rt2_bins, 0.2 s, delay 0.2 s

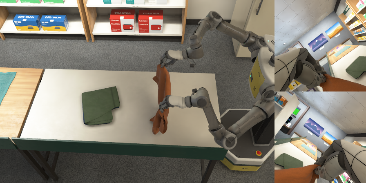R 764 40 370, 56 0 -83, 83 0 56, 0, tips 17 41 134, 27 55 136, 6 54 136, -11 51 131. L 762 378 380, 56 0 -83, -83 0 -56, 0, tips 17 -42 134, 26 -55 136, 6 -54 136, -11 -52 132. Base. Camera 794 1270 1693, 7 -60 -79, -100 -7 -4

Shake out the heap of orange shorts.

0 128 128 135 128 128 128 255 128 128 128 128 128 128 128 128 128 128 128 128 128 128 134 128 128 128 255 128 128 128 128 128 128 128 128 128 128 128 128 128 128 128
